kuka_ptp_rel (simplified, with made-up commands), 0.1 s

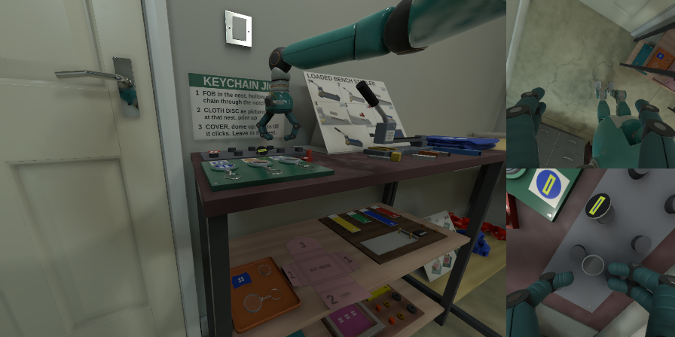R joints 88 95 -63 76 100 -90 -11, 506 -538 44, 0 0 -100, 97 25 0, 43, tips 0 -30 130, 12 30 131, -12 30 131. L joints 158 86 -94 111 -50 105 -29, 373 231 271, 0 0 -100, 0 -100 0, 126, tips 0 75 145, 12 -74 147, -12 -74 147. Torso joints 399. Base. Head -46 15. Camera 163 -67 98, 67 -69 -25, -72 -70 0

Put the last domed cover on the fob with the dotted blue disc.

R: PTP_REL {A1 1.95, A2 0.12, A3 -2.52, A4 -0.14, A5 0.60, A6 0.51, A7 -8.19}
